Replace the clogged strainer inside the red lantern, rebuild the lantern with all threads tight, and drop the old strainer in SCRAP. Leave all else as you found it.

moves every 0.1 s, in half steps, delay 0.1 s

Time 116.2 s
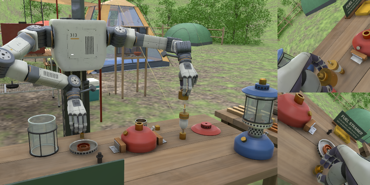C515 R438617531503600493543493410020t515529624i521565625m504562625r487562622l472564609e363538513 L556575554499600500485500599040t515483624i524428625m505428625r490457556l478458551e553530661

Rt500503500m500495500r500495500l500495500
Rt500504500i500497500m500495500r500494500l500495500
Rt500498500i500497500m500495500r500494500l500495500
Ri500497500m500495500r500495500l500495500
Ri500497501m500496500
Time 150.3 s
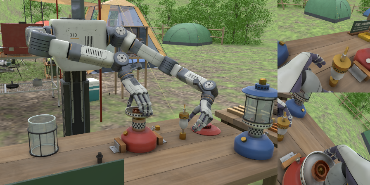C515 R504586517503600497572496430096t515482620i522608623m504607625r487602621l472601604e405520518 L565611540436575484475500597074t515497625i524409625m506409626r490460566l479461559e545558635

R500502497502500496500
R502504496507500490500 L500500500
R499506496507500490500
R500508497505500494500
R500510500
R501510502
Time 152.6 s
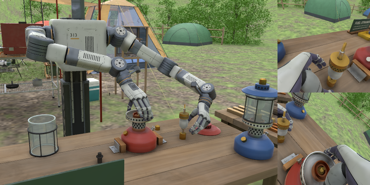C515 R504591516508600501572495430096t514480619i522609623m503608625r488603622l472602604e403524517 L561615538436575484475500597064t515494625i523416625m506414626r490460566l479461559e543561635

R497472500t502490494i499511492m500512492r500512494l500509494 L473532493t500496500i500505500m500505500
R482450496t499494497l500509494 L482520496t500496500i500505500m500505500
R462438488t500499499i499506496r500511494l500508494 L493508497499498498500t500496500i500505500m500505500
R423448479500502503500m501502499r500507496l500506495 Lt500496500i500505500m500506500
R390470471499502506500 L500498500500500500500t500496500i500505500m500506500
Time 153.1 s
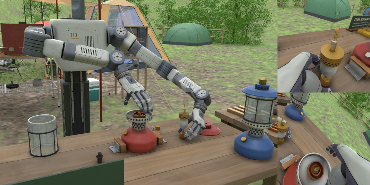C515 R499581515508600501572495430096t515473615i521620616m503620617r488617615l472614595e395517514 L556621537436575483475500597050t515488624i523424625m506422626r490460566l479461559e541563635

R371490465499504506500l500502498 Lt500496500i500504500m500506500
R367500463499504506500 Lt500495500i500504500m500506500
R368504464500502507500 Lt500495500i500504500m500506500
R368504464500502507500 Lt500495500i500504500m500506500
R372504466 Lt500495500i500504500m500506500
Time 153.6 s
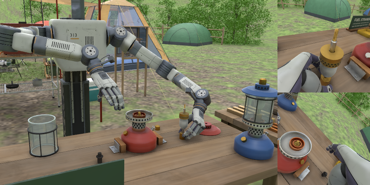C515 R467579506503600500570497428096t515474615i521620616m504620617r487620613l472615594e364514510 L556621537436575484475500597034t515481625i523431625m506432626r490460566l479461559e541563635

R381504468501502504500 Lt500495500i500504500m500506500
R401502473501502504500 Lt500495500i500504500m500506500
R429502480501502504500 Lt500499500i500504500m500501499
R461502491 Li500504500
Li500505500
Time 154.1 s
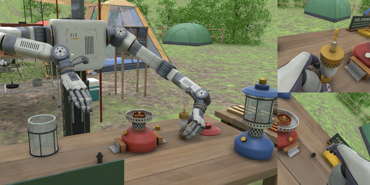C515 R442579499501600500569500427096t515474615i521620616m504620617r487620613l472615594e343514514 L556621537436575483475500597026t515477625i524437625m506436626r490460566l479461559e541563635

R500500500 Lt500491498i500502499m500505498
Lt501480495i499506497m500510496r500500497l500499498
Lt502471491i498511496m499514495
Lt503470490i498513495m499515494r500500497l501500497
Lr500500497l501499498
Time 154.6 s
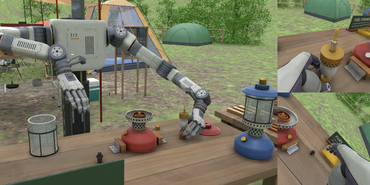C515 R442579499500600500569500427096t515474615i521620616m504620617r487620613l472615594e343514514 L556621537436575484475500597022t515475624i524438625m506437625r490460563l479460557e541563635

Lr500500497l501499498
Lt502471490r500500497l500500498
R488502494501506502500t500508505i500487508m500488508r500488507l500489508 L500496500r500500497l500500498
R467506485504514502500t500512507i500486508 L500486500
R440514472508524504500i500484507m500487506r500488506l500489507e461496514 L494470499r500499497l500499498
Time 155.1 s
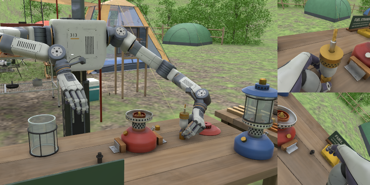C515 R439580498499600501565501424096t515481620i521610622m504611623r488611619l473605602e341514515 L556620537436575484475500597022t515475624i524439625m506437625r490460559l479460553e542563635

R416518462512534503500t500507503i500486503m500486502r500489503l500490505 L488450497500498500500
R398522455515540504500t500513503m500488501r500490501l500489505 L470432489500492500500
R393524454518542504500i500487500m500488500r500487500l500488503 L450416482500486500500t503471490r499499499l500499499
R405522457515538504500i500488500m500488500r500488500l499488501 L428406475500482500500e529452543
R423516465511530502500t500509500i500488500m500488500r500487500l499488500 L417402471500480500500
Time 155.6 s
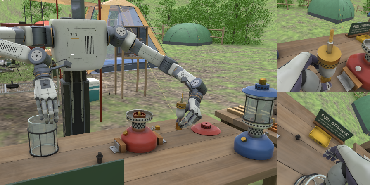C515 R416585488499599515537514408078t515497625i521589625m504591625r488592621l473584609e327515521 L547603533438576479467500594022t515475624i524439625m506437625r490458556l478458551e547555644

R452512478506520501500t500511500i500488500m500488500r500487500l500489500 L411404468500478500500r500498499
R477504489503510500500t500511500i500488500m500488500r500488500l500488500 L404404466498476501500
Rt500511500i500488500m500488500r500488500l500489500 L397420463500476503500
Rt500511500i500488500m500488500r500488500l500495500 L386442459500474503500
Rt500511500i500489500m500488500r500488500l500497500 L389466459501472502500
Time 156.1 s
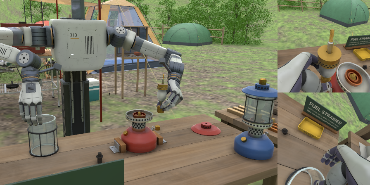C515 R409587485500598518529517406042t515514625i521569625m504571626r488572621l472567609e324516523 L523582524444576467449500586022t515475624i524439625m506437625r490457556l478458551e550548643

Rt500511500i500495500m500494500r500495500 L401484463500474500500
Rt500512500i500497500m500495500r500495500 L427494471498478501500
Rt500503499i500497499m500498499 L449498480498486501500
Rt501510497i500493498m500495498 L473500490498492501500
Rt500505499i500498500m500499500 L489500495500496500500
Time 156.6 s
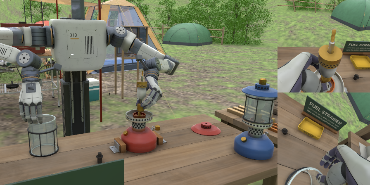C515 R409587485500598518529517406019t515527624i521560624m504562625r488563621l472566609e324516523 L506580517449575458436500577022t515475624i524439625m506437625r490457556l478458551e545557633

Rt501514497i500495499m500497499 L497500500
Rt502520493i499491497m500495498
Rt500498501i500502500m500501500
Rt499490504i500508502m500504502
L501502502505500496500
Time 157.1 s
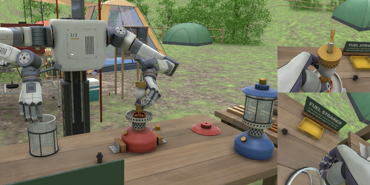C515 R409587485500598518529517406010t516536623i521559624m504561625r488563621l472566609e324516523 L505580517450575457435500576022t515475624i524439625m506437625r490457556l478458551e545557633

L501506502508500494500
L500508500506500495500
Rt500499500 L500510500
L500512500
L500512500
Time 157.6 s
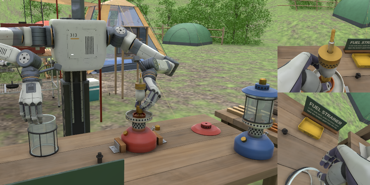C515 R409587485500598518529517406017t515531624i521563625m504563626r488563621l472566609e324516523 L505583517452578460435499576022t515475624i524439625m506437625r490457556l478458551e544557631

L500512500
L500510500
hold
L501504502
L500498500
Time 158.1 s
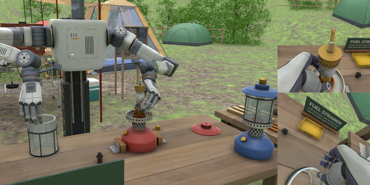C515 R409587485500598517529517406017t515531624i521563625m504563626r488563621l472566609e324516523 L505584517452578460435499576022t516475624i524439625m507437625r490457556l478458551e544558632

hold
hold
hold
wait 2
L502500499500516500500
L503500498500534500500
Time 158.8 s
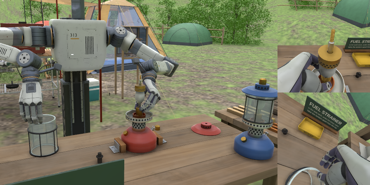C515 R409587485500598518529517406017t515531624i521563625m504563626r488563621l472566609e324516523 L505584517452578461435499576022t516475624i524439625m507437625r490457556l478458551e544558631

L502500496500542500500
L502500496500542500500
L502500496500542500500
L502500496500538500500
L500498497500526500500
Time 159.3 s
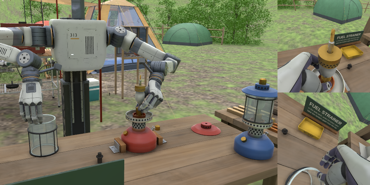C515 R409587485500598518529517406017t515531624i521563625m504563626r488563621l472566609e324516523 L505584516441578480467499594022t516475624i524439625m506438625r490457556l478458551e547552629

L502498499
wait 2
L501500502t502477493i498509497m499510496
Lt500492498i499503499m500504499
Lt500501500i500499500m500499500
L505502506498500504500t500503500i500497500m500497500
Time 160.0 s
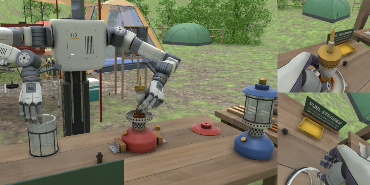C515 R409587485500598518529517406017t515531624i521563625m504563626r488563621l472566609e324516523 L505584516440578485474499597024t516476625i524438625m506437626r490457556l478458551e547551628

L520506542493502525500t500505500i500495500m500495500
L538512576489502543500t499514499i500483500m500482499r500502504l501502502
L524510574490500537500t499517500i500478499m500476498l500501503
L490506544t499512500i498484498m500481499r500502507l500502505
L464498509t500505500i498489498m500494500r500500504l500501504
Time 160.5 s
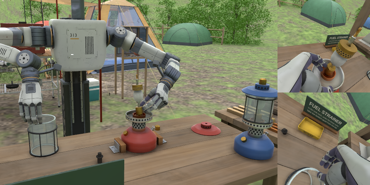C515 R410586485500598517529517406017t515531624i521563625m504563626r488563621l472566609e324516523 L509585528425562480474500597064t515492624i524412625m507413625r490459559l478460554e547553643

L460502489m500502500r500500504l500500502
L463504482i500502500l501500502
L462504481i501506502m501505501r500500502
L484502467i501509502m501508501r500500502l500500502
L510504453i501509502m500511501l500500502e491508450
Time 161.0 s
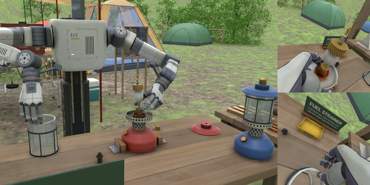C515 R410587485500598518529517406017t515531624i521563625m504563626r488563621l472566609e324516523 L502585524424562479474501597074t515494624i523406624m506404625r490459565l479461558e546555638

L545502473m500510500r500501501
L563502509m500502499
L544500547m500498500
L507498564m500497500
L476500545
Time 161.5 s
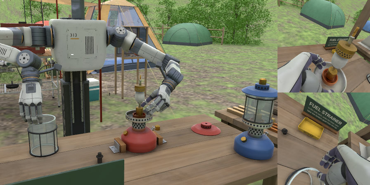C515 R410587485500598518529517406017t515531624i521563625m504563626r488563621l472566609e324516523 L511585525424562480475500597066t515494624i524413626m507414625r490460566l478461560e547553642

L467500512
L465502489
L457504484
L450506482
L453502480
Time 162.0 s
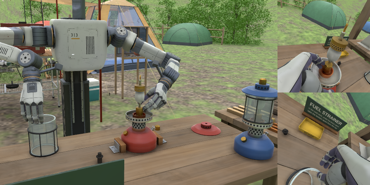C515 R410587485499598518529517406017t515531624i521563625m504563626r488563621l472566609e324516523 L507585527425562478472501596070t515494624i521405624m506412625r490460566l478461560e547553642

L470504465i503511501
L502502454i502513501m501506500
L540500474i501509500m500507500
L563500509i499500500m500501500
L546502546i499497500
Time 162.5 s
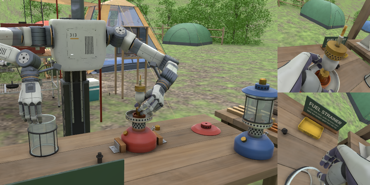C515 R409587485500598518529517406017t515531624i521563625m504563626r488563621l472566609e324516523 L507585520424562480475500597064t515494624i525417625m506414625r490460566l478461560e546556636

L506500563i499496500e515478558
L476498545
L465500513
L466502490
L457504484i502500500
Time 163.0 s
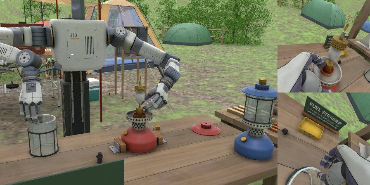C515 R410586485500598517529517406017t515531624i521563625m504563626r488563621l472566609e324516523 L509585529425562479473501596066t515494624i521413625m506413625r490460566l478461560e548553644

L449504480
L454502477i503507501
L471504464i503511502
L500502453i503513502
L540500474i501506500m501506500
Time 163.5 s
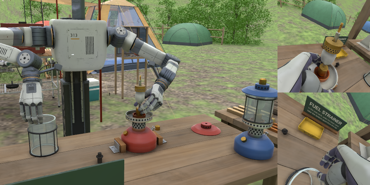C515 R409587485500598518529517406017t515531624i521563625m504563626r488563621l472566609e324516523 L503586523425562479473500596070t515494624i524410625m506408625r490460566l478461560e547555638

L563500509i499499500m500502500
L544502547m499500500
L504500564m500499500
L474498546i500499500m500499500
L467500512
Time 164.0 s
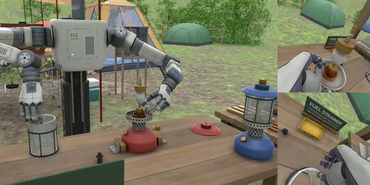C515 R410586485500598517529517406017t515531624i521563625m504563626r488563621l472566609e324516523 L510586528424562480475500597066t515494624i524414626m506413625r490460566l478461560e547554644

L466502490e501498487
L457504484i502500500
L450504482
L454502477i503508500
L471504464i503512501
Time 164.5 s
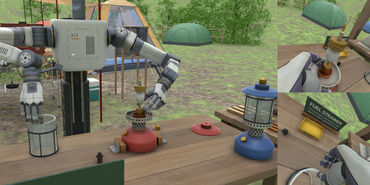C515 R410587485500598518529517406017t515531624i521563625m504563626r488563621l472566609e324516523 L505585525425562478472501596073t515494624i522403624m505409625r490460566l478461560e547554641

L499502451i502514501m501506501
L514500461i501509501m501506501
L510500480i499500500m500501500
Li499496500
hold
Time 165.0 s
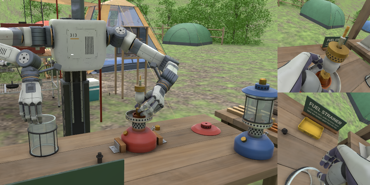C515 R409587485500598518529517406017t515531624i521563625m504563626r488563621l472566609e324516523 L505586518424562480475500597064t515494624i524416625m506414626r490460566l478461560e545557633

hold
hold
L531500515
L555500532
L540500555
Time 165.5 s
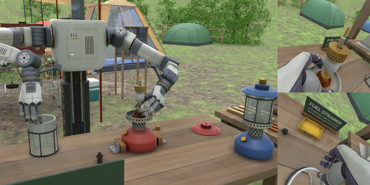C515 R409587485500598518529517406017t515531624i521563625m504563626r488563621l472566609e324516523 L508586520424562480475500597066t515494624i524413625m506413625r490460566l478461560e546556636

L501500563
L475500540
L467500509
L465502489e501498487
L457504484
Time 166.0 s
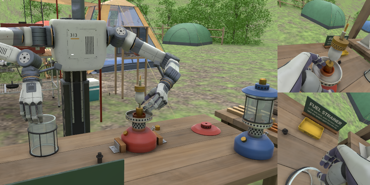C515 R410586485500598517529517406017t515531624i521563625m504563626r488563621l472566609e324516523 L509585529425562478473501596066t515494624i522413625m506413625r490460566l478461560e548553644

L449506480
L454504477
L473504463i503511501
L504502455i502512501
L542500477m501506500
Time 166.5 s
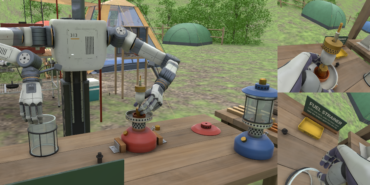C515 R409587485500598518529517406017t515531624i521563625m504563626r488563621l472566609e324516523 L503586521424562480474500597067t515494624i524413625m506411625r490460566l478461560e546556635

L564500513i499499500m500502500
L541502550m500500501
L503500562i499497500m500499500
L473498542
L465500510
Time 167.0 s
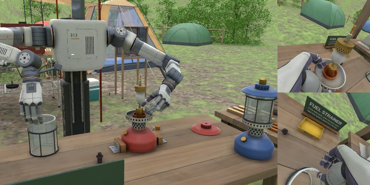C515 R410586485500598517529517406017t515531624i521563625m504563626r488563621l472566609e324516523 L510586528424562480475500597066t515494624i524413625m506413625r490460566l478461560e547554644

L465502489
L457504484
L450506479e496506471
L455504476i503508501
L473504463i503511501
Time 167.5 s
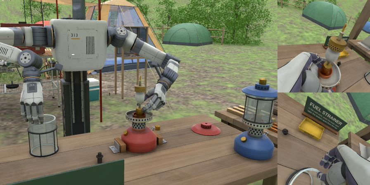C515 R410587485500598518529517406017t515531624i521563625m504563626r488563621l472566609e324516523 L505586525425562478472501596073t515494624i522404624m506408625r490460566l478461560e547554640

L506502454i503513501m501506500
L545500477i501507501m500506500
L562500514i500499500m500501500
L539502551i499497500
L503500562i499497500
